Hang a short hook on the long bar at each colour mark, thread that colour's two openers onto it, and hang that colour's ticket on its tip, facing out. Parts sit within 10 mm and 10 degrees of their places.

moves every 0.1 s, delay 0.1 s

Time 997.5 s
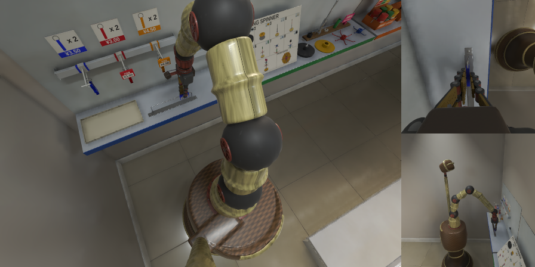C563 R479691402492600504543507410009e510550326

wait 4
R501498499
hold
R501498498
hold
hold
R501491499
R502483498
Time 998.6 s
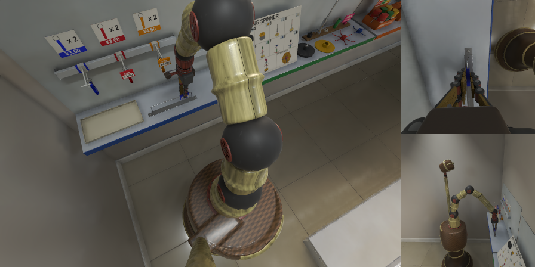C563 R479691402492600504543507410009e510550326

R502475497
R499472493501500500500
R490469484501499500497
R479468474501498500500
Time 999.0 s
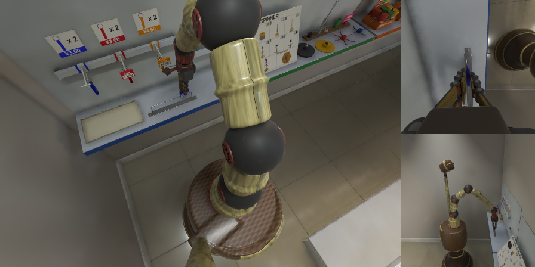C563 R479682400492600505543508410009e511545318

R468467467501498500500
R461466465500498500500
R455466468499498500500
R453466471498498500500
